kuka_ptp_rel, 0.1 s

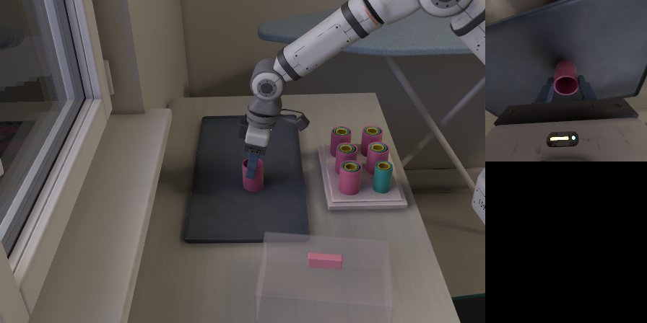R joints 17 39 90 0 41 0, 665 -179 58, 17 -5 -98, 29 96 0, 46. Torso joints 372. Camera 796 889 821, -8 -82 -57, -99 13 -4

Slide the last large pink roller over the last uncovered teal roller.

PTP_REL {A1 0.00, A2 -0.42, A3 0.06, A4 0.00, A5 0.35, A6 0.00}
GRIP(41.9)
